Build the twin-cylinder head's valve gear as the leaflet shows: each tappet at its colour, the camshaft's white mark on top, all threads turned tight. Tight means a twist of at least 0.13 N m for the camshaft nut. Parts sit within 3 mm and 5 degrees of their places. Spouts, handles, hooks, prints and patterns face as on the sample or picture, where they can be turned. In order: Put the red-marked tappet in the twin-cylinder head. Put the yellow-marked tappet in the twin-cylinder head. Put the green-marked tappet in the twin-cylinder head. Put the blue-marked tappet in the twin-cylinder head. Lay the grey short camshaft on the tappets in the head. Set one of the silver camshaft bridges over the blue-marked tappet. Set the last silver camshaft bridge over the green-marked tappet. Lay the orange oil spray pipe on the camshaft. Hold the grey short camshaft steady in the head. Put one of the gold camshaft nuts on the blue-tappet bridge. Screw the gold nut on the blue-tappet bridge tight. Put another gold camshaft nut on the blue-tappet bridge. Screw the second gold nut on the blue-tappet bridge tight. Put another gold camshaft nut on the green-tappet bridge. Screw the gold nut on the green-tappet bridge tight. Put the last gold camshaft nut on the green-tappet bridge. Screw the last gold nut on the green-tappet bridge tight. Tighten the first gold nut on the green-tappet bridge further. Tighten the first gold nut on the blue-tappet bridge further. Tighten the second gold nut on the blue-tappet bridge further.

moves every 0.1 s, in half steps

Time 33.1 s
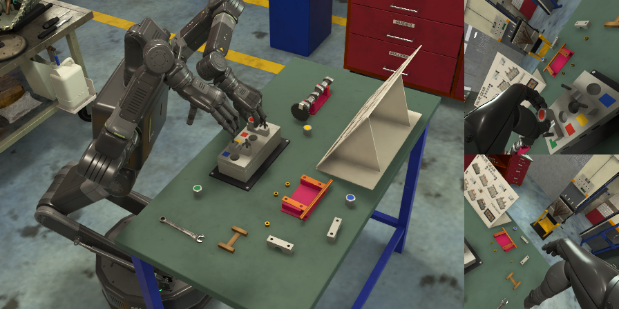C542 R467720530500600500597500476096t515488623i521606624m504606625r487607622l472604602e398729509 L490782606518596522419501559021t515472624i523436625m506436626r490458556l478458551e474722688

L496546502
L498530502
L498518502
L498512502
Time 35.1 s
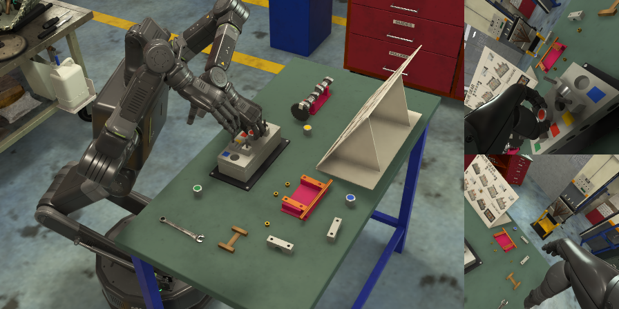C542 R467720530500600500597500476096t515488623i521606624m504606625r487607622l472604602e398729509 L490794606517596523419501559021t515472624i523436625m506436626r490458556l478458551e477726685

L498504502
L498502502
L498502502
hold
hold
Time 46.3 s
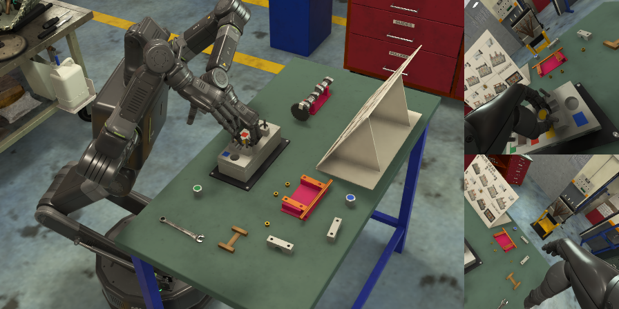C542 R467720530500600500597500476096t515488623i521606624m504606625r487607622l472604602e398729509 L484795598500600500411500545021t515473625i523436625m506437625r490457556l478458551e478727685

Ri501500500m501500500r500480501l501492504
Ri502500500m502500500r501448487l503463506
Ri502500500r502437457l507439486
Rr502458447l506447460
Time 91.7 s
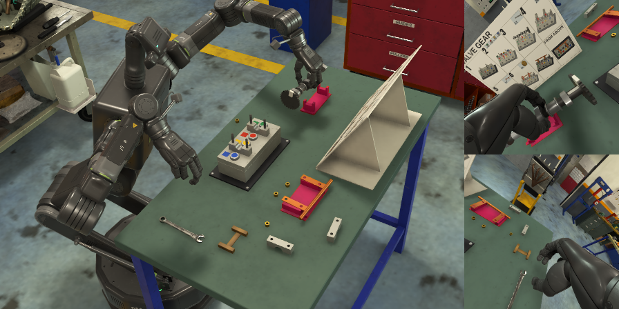C542 R445764531500600500578500437034t515522624i524571625m507571625r490540566l479539559e381756495 L536783656489599507420487559021t514473624i524440626m506434626r490457556l478459551e474748729

L450444449498500498500e495470486
L452444448496500496500e498468480
L452444448e498468478
L450446447498500498500e498468476
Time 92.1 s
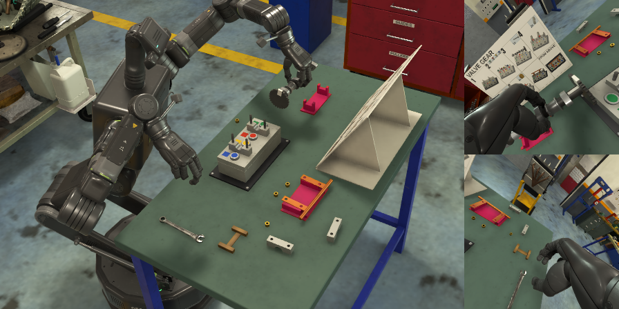C542 R445764531500600500578500437034t515522624i524571625m507571625r490540566l479539559e381757495 L526773645492599506420490559021t514473624i524440626m506434626r490457556l478459551e474741725

L450450447498498496500e498468474
L447458445498498496500e496468474
L445466443496500496500e496468472
L443476441e499472470
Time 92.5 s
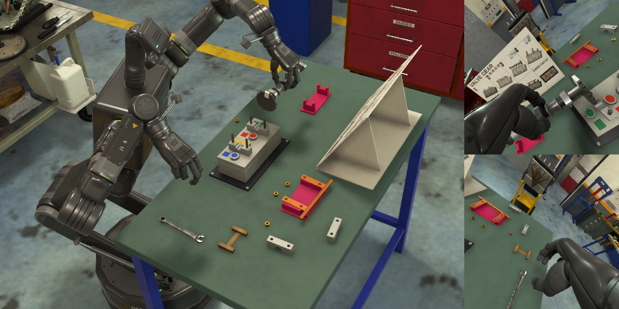C542 R445764531500600500578500437034t515522624i524571625m507571625r490540566l479539559e381757495 L515767632495600504420493559021t514473624i524440626m506434626r490457556l478459551e473735719

L443484441496500498500e499472466
L443490441496500496500e499474464
L443490439496500496500e499474460
L441492439496500496500e500474458
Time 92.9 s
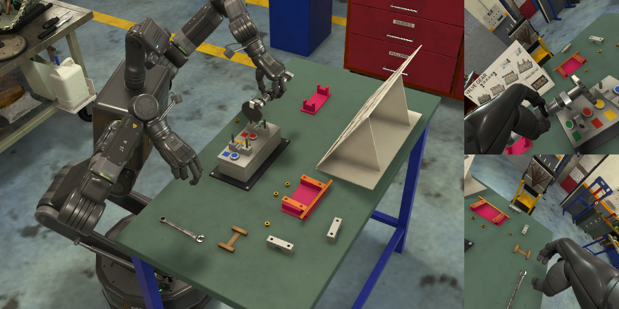C542 R445764531500600500578500437034t515522624i524571625m507571625r490540566l479539559e381757495 L504766619497600502419497559021t514473624i524440626m506434626r490457556l478459551e473729712

L443492441e498472454
L443494441496500496500e496472451
L443498441e495474447
L443506443496500496500e495476447
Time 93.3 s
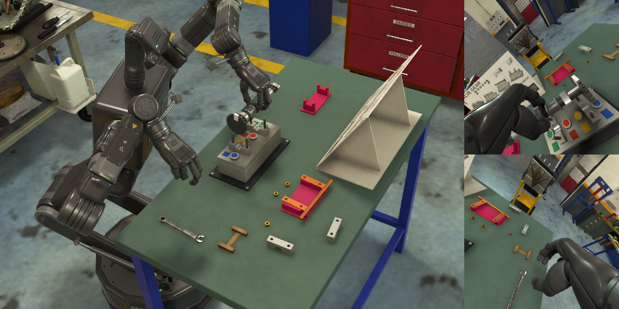C542 R445764531500600501578500437034t515522624i524571625m507571625r490540566l479539559e381757495 L492767605500600500419500559021t514473624i524440625m506434626r490457556l478459551e473723701

L448520449e496482449
L455532458498500498500e500490454
L472542473498500498500e505500466
L487542491e508506481
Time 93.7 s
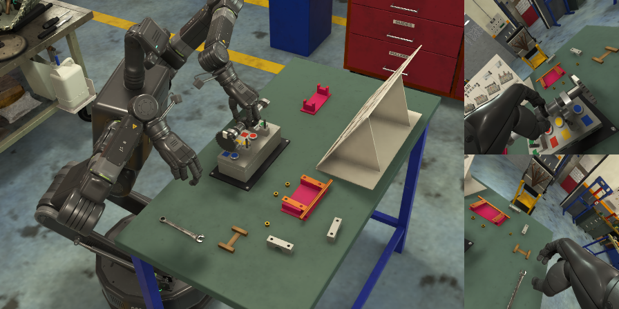C542 R445764531500600501578500437034t515522624i524571625m507571625r490540566l479539559e381756495 L484776597502600499419502559021t514473624i524440625m506434626r490457556l478459551e473721692

L496532500e509508491
L500518504e506508495
L498508504e502504496
L498502502e500500498
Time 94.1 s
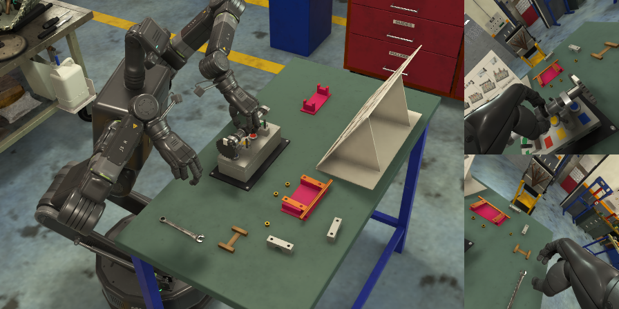C542 R445764531500600500578500437034t515522624i524571625m507571625r490540566l479539559e381756495 L484782597502600499419502559021t514473624i524440625m506434626r490457556l478459551e474723691

L498498502
hold
L498496504
hold
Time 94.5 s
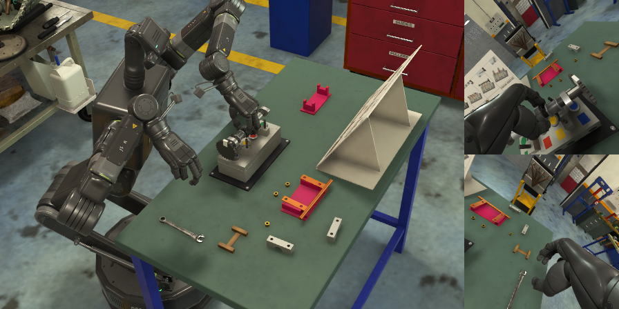C542 R445764531500600501578500437034t515522624i524571625m507571625r490540566l479539559e381756495 L484783597502600499419502559021t514473624i524440625m506434626r490457556l478459551e474723691

hold
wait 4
L497492506
hold
hold
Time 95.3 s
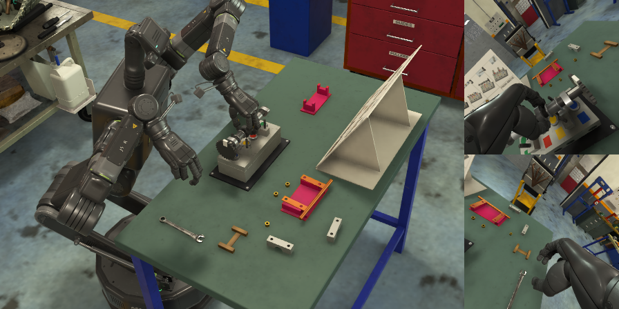C542 R445764531500600501578500437034t515522624i524571625m507571625r490540566l479539559e381756495 L484783597502600499419502559021t514473624i524440625m506434626r490457556l478459551e474723691

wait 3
Lt504472490m500515493
hold
hold
L498496502498498500500
L498500502496494500500
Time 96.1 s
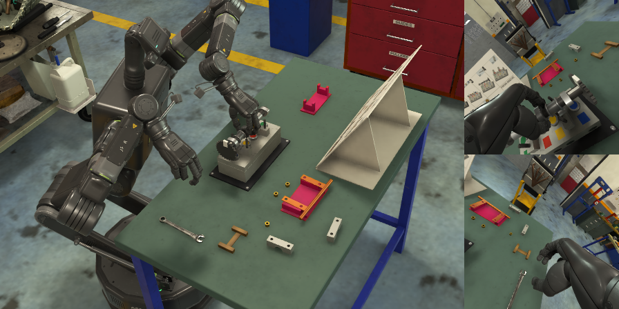C542 R445764531500600501578500437034t515522624i524571625m507571625r490540566l479539559e381756495 L484784597502600498419503558021t515473624i524440625m507434626r490457556l478459551e474723691

L498506502496496500500
L498508502
L498506504
L498502504
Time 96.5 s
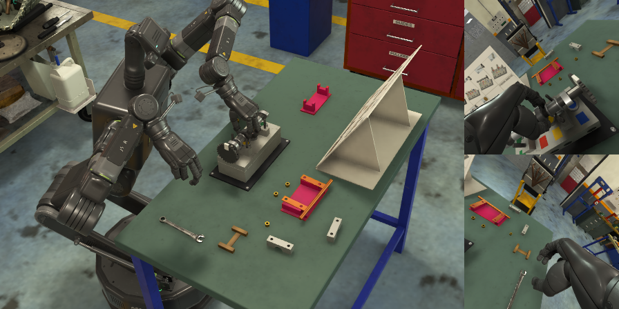C542 R445764531500600501578500437034t515522624i524571625m507571625r490540566l479539559e381756495 L484787597502600497418503557021t515473624i524440625m507434625r490457556l478459551e475724691

hold
L498496502
hold
hold
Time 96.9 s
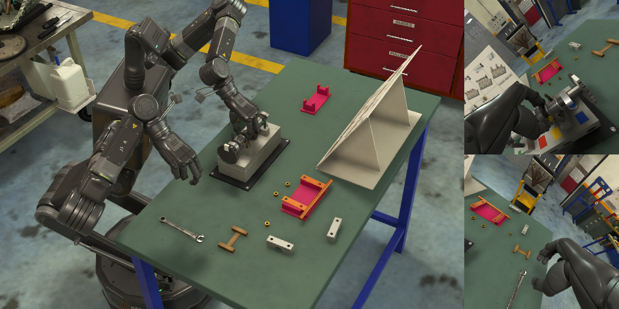C542 R445764531500600501578500437034t515522624i524571625m507571625r490540566l479539559e381756495 L484788597502600497418503557021t515473624i524440625m507434625r490457556l478459551e476724690

hold
hold
hold
hold
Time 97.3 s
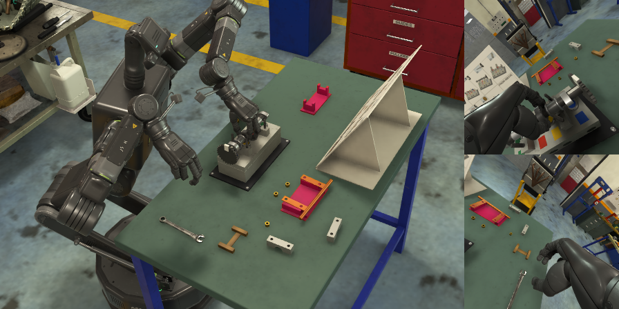C542 R445764531500600501578500437034t515522624i524571625m507571625r490540566l479539559e381756495 L484788597502600497418503557021t515473624i524440625m507434625r490457556l478459551e476724690

L500492504498500498500
hold
L498494504
L498498504
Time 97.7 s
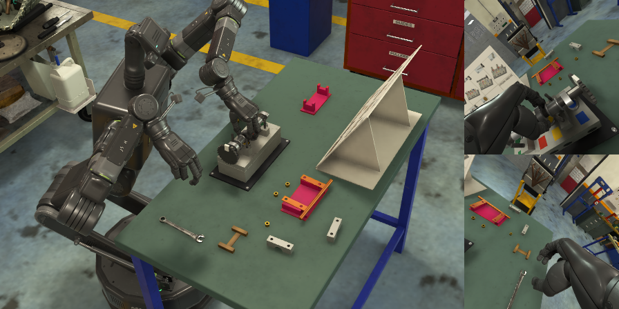C542 R445764531500600501578500437034t515522624i524571625m507571625r490540566l479539559e381756495 L484788597503600496418505557021t515473624i524440625m507434625r490457556l478459551e476725691

L498500502
L498500502
L498500502500502500500
L498500504
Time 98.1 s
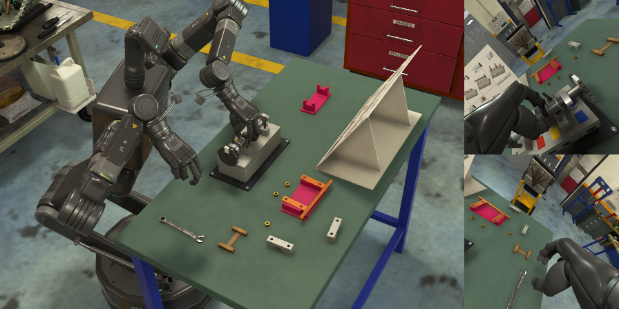C542 R445764531500600501578500437034t515522624i524571625m507571625r490540566l479539559e381756495 L484790597503600496419504558021t515473624i524440625m507434625r490457556l478459551e476725690

L498500504
L498498504
L498498502
L498496502
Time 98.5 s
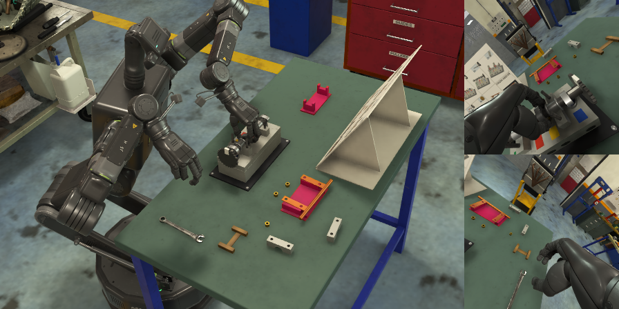C542 R445764531500600501578500437034t515522624i524571625m507571625r490540566l479539559e381756495 L484792597503600496419504558021t515473624i524440625m507434625r490457556l478459551e477726690

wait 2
Lt502475492i498513496m499513494
Lt502480494i498510496m499511495
Lt501484496i498508497m500509496
Lt501487497i498507498m500508497
Lt501489497i499506498m500507497
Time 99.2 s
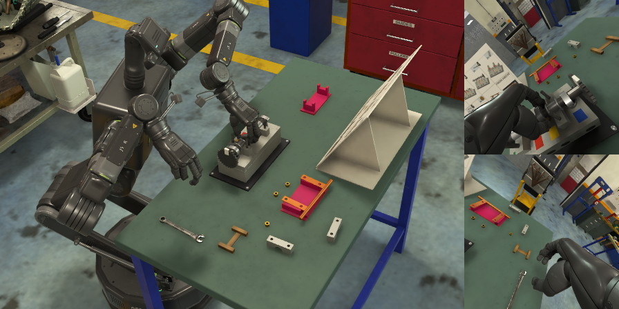C542 R445764531500600501578500437034t515522624i524571625m507571625r490540566l479539559e381756495 L484792597503600496419504558022t515474625i523440626m507434626r490457556l478459551e477726690

Lt501490497i499505498m500506497
L498500504t501493498i500504499m500504498
Lt500497500i500501500m500502500
Lt500500501i500499500m500499500
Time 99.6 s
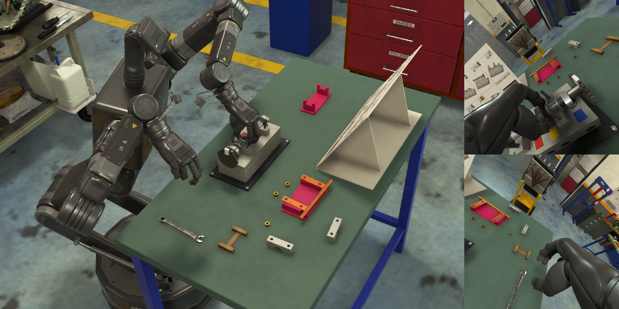C542 R445764531500600500578500437034t515522624i524571625m507571625r490540566l479539559e381756495 L484792597503600496419505558024t515475625i524439626m507433626r490457556l478459551e477726690

L498498502t500501500i499499500m500499500
Lt500502500i499498500m500498500
Lt500503500i500498500m500498500
Lt500505500i500493500m500495500r500501501l500501501
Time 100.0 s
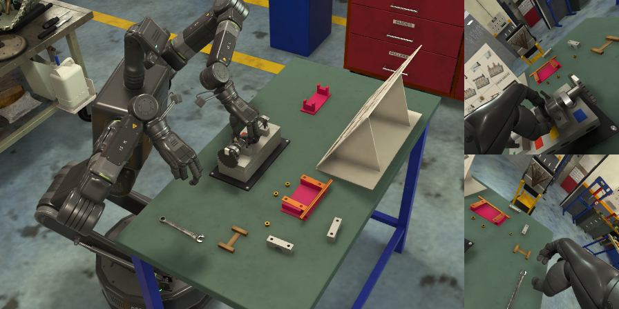C542 R445764531500600501578500437034t515522624i524571625m507571625r490540566l479539559e381756495 L484792597503600496419505558029t515477625i523436626m507431626r490457556l478459551e477726690

Lt500509499i500486499m500490499r500501502l501502503
Lt500506499m499493499r500502506l501502505
Lt500503500i500492500r500501504
Li501498500r501503504
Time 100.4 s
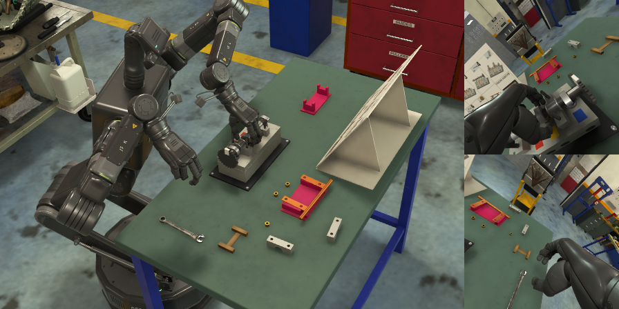C542 R445764531500600501578500437034t515522624i524571625m507571625r490540566l479539559e381756495 L484792597503600496419504558046t514484624i523423625m506423625r490459561l479461556e477726690

Lr500501505l500500502
hold
Ll500500502
hold
Lr500500501l501500502
hold
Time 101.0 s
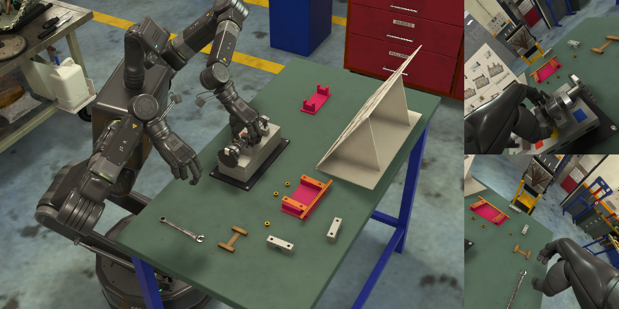C542 R445764531500600501578500437034t515522624i524571625m507571625r490540566l479539559e381756495 L484792597503600496419504558046t514484625i524424625m506423625r490460566l479461559e477726690

R500498502t500497500i500503500m500503500 L500496504
R506502501t500491500i500509500m500509500 L500488504
R516508495t500486500i500514500m500514500 L498474502e490486503
R533518489t501483500i500516500m500517500 L500452502e483480507
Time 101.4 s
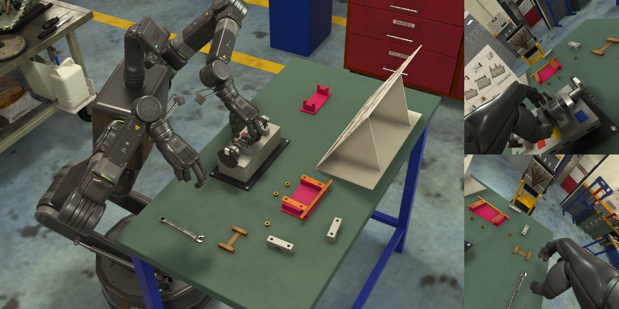C542 R448766530500600500578500437056t514512624i524582625m507582625r490540566l479539559e382757495 L484788597503600496419504558046t514484625i524424625m506423625r490460566l479461559e476725690

R550528482500498500500t501482500i500517500m500517500 L503432508e479478512
R566538478500496500500t500485500i500514500m500514500 L518426528
R575542474498496500500t500491500 L532430549
R579546473498496498500e520504500 L546452568
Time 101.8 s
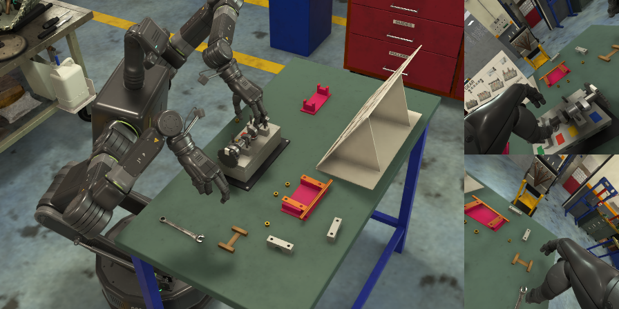C542 R462775524499600500579501439089t515494624i524599625m507599625r490540566l479539559e386758495 L489774604503600496419505558046t514484625i524424625m506423625r490460566l479461559e473723698

R581546473500496498500e522502500 L553474579502500502500
R579544473500496498500e528502500 L557486583
R579546471498496498500e532502501 L559486583
R579546469498496498500 L559484583502500500500
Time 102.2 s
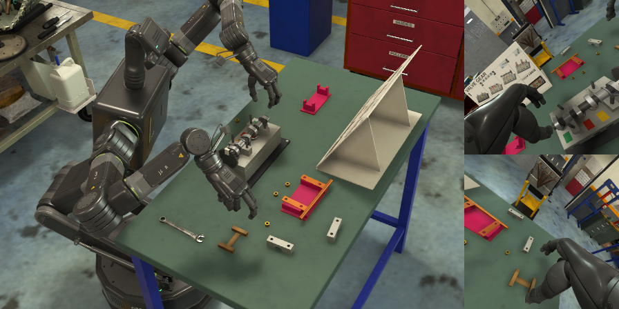C542 R479785518500600500581501442090t515494625i524599625m507599625r490540566l479539559e392758495 L502771621502600497418503558046t514484625i524424625m506423625r490460566l479461559e472729714

R579546471500496498500 L557486583
R579546471500496498500 L559486583e487530555
R579546473498496498500 L559486583502500500500e486526549
R572542476498496498500 L557484583e486526543
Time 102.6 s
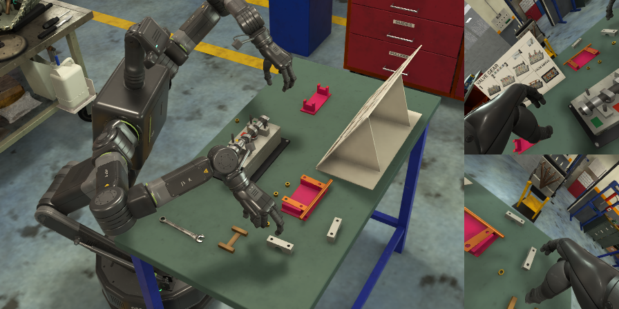C542 R496795512499600500583501444090t515494625i524599625m507599625r490540566l479539559e401759496 L514768639501600498419502558046t514484625i524424625m506423625r490460566l479461559e469736727

R564540477 L557486583e489528537
R548536482500498498500 L559486583502500500500e489524531
R533528489 L557486581
R517518493 L554486577502498500500
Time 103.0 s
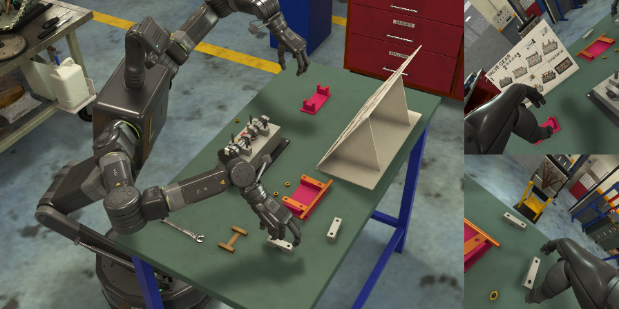C542 R506803508500600500584500445090t515494625i524599625m507599625r490540566l479539559e408760498 L527766656501600499419501558046t514484625i524424625m506423625r490460566l479461559e467741734

R504512498 L548488570
R500506502 L539488558502500500500
R498502502 L530490545
L521494530
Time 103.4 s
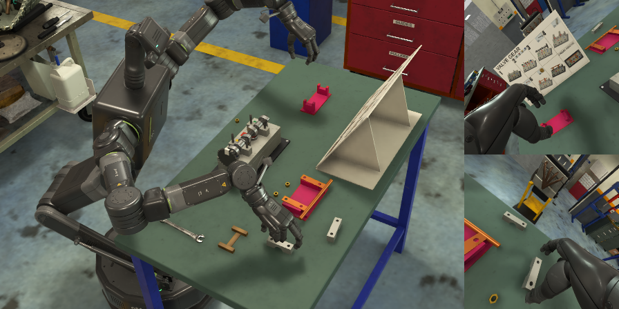C542 R506804508500600500584500445090t515494625i524599625m507599625r490540566l479539559e409761498 L535764668500600500418500558046t514484625i524424625m506423625r490460566l479461559e466744736

L512496519
R498498502 L503496508500500500500
hold
R498498500
hold
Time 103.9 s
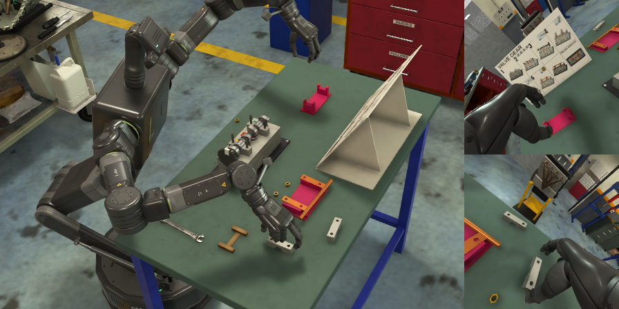C542 R506805508500600500584500445090t515494625i524599625m507599625r490540566l479539559e409761498 L536764669500600500418500558046t514484625i524424625m506423625r490460566l479461559e466745736

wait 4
R498496502
L498498500
hold
hold
R498502500500496500500
R498508500500494500500
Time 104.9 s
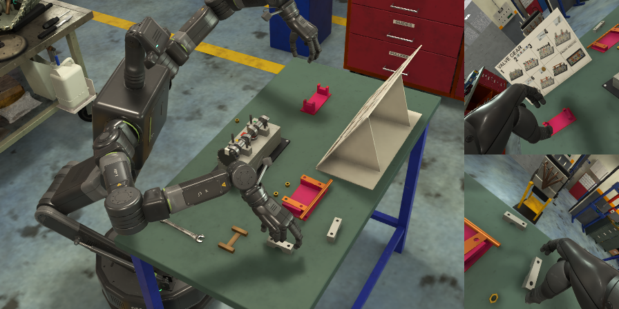C542 R506805508500600500584500446090t515494625i524599625m507599625r490540566l479539559e409761498 L536764669500600500418500558046t514484625i524424625m506423625r490460566l479461559e466745736

R498516498500494500500
R498520498500494500500
R498522500
R498518500
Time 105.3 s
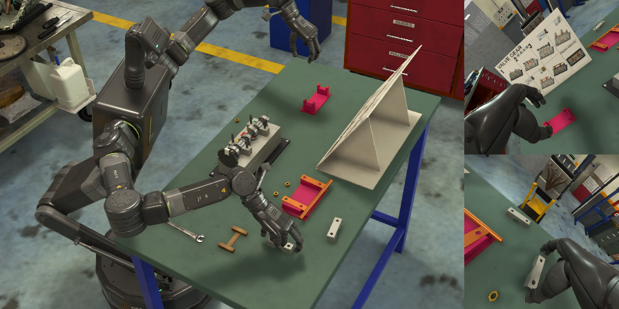C542 R506809508500600500586500449090t515494625i524599625m507599625r490540566l479539559e408763497 L536764669500600500418500558046t514484625i524424625m506423625r490460566l479461559e466745736

R498512500
R498508500
hold
R498500502
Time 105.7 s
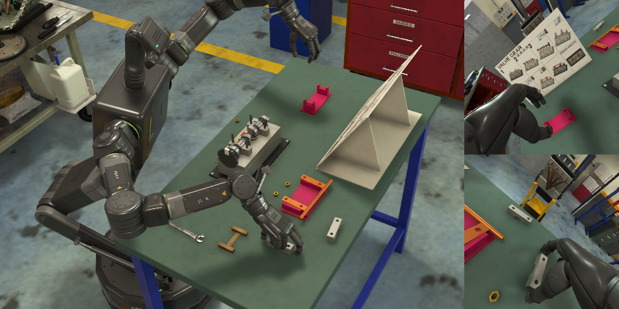C542 R506811508500600500586500449090t515494625i524599625m507599625r490540566l479539559e408764497 L536764669500600500418500558046t514484625i524424625m506423625r490460566l479461559e466745736

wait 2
Rt500502500i500497500m500497500
Rt500504500i500495500m500495500
Rt500504500i500495500
Rt500504500i500495500m500495500
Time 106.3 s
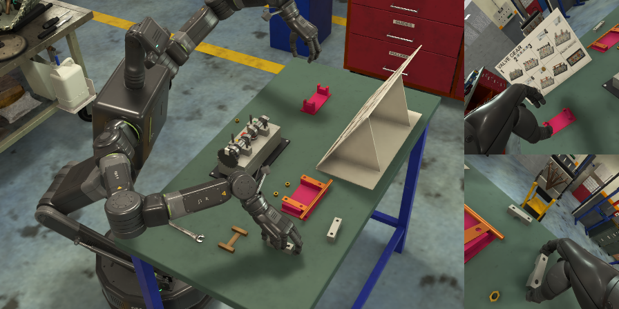C542 R506812508500600500586500449082t515498625i524594625m507595625r490540566l479539559e408764497 L536764669500600500418500558046t514484625i524424625m506423625r490460566l479461559e466745736

Rt500504500i500495500m500495500
Rt500504500i500495500m500495500
Rt500504500i500495500m500495500
Rt500504500i500495500m500495500
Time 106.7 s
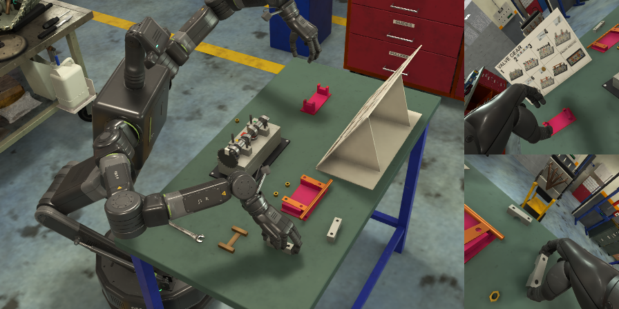C542 R506812508500600500586500449072t515502625i524589625m507589625r490540566l479539559e408764497 L536764669500600500418500558046t514484625i524424625m506423625r490460566l479461559e466745736

Rt500499500i500499500m499500500
Rt500507500i500498500m500498499
Rt500515500i499495500m500495499r500500497l500500497
Rt501520500i499492500m500492499
Rt501517500i499491500m500491499r500500497l501500497
